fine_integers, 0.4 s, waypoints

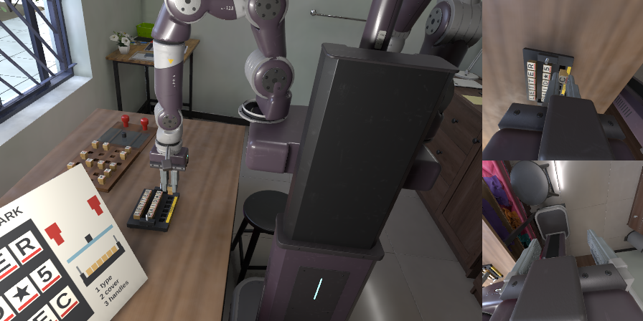R 306 -167 279, 0 0 -100, 0 -100 0, 94. L 0 423 68, 0 0 -100, 1 -100 0, 16. Base. Camera -739 223 661, 84 1 -54, 8 -99 10
30586,-16725,27926,31412,5,-6,9400,-41,42319,6752,31385,170,70,1630,0,0,0

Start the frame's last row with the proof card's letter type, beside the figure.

30563,-16727,27929,31417,4,-8,9400,-108,42310,5903,31414,174,75,1427,4,18,0
